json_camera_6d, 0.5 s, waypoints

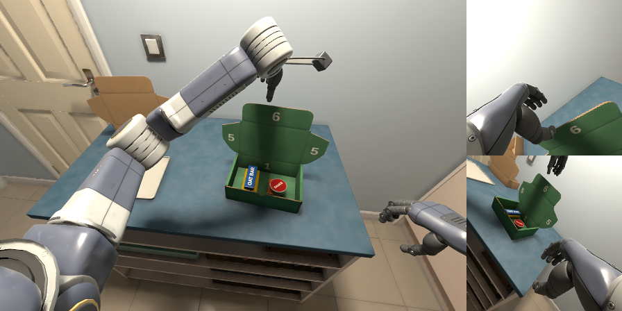R 361 171 443, -6 55 83, -26 -81 52, 48, tips 15 15 124, 21 79 125, 4 79 126, -12 79 122, -28 81 109. L 106 -188 562, 7 43 90, -20 89 -41, 50, tips 15 -15 124, 21 -79 125, 3 -80 126, -13 -80 122, -27 -82 109. Base. Head 12 45. Camera 1463, 0 -71 -71
{"right": {"position": [0.361, 0.171, 0.443], "rotation": [-0.964, 0.187, -0.189, -0.260, -0.814, 0.519], "gripper": 0.048, "thumb": [0.015, 0.015, 0.124], "index": [0.021, 0.079, 0.125], "middle": [0.004, 0.079, 0.126], "ring": [-0.012, 0.079, 0.122], "little": [-0.028, 0.081, 0.109]}, "left": {"position": [0.106, -0.188, 0.562], "rotation": [0.978, 0.149, -0.149, -0.198, 0.892, -0.405], "gripper": 0.050, "thumb": [0.015, -0.015, 0.124], "index": [0.021, -0.079, 0.125], "middle": [0.003, -0.080, 0.126], "ring": [-0.013, -0.080, 0.122], "little": [-0.027, -0.082, 0.109]}, "base": [0.000, 0.000, 0.000], "head": [0.210, 0.783]}

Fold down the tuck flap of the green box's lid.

{"right": {"position": [0.363, 0.169, 0.447], "rotation": [-0.964, 0.187, -0.189, -0.260, -0.813, 0.521], "gripper": 0.048, "thumb": [0.015, 0.016, 0.123], "index": [0.021, 0.079, 0.125], "middle": [0.004, 0.079, 0.125], "ring": [-0.012, 0.080, 0.122], "little": [-0.028, 0.081, 0.109]}, "left": {"position": [0.108, -0.189, 0.567], "rotation": [0.977, 0.153, -0.148, -0.201, 0.889, -0.412], "gripper": 0.050, "thumb": [0.015, -0.015, 0.124], "index": [0.021, -0.080, 0.126], "middle": [0.004, -0.080, 0.126], "ring": [-0.013, -0.079, 0.122], "little": [-0.027, -0.082, 0.109]}, "base": [-0.035, 0.022, -0.044], "head": [0.211, 0.783]}
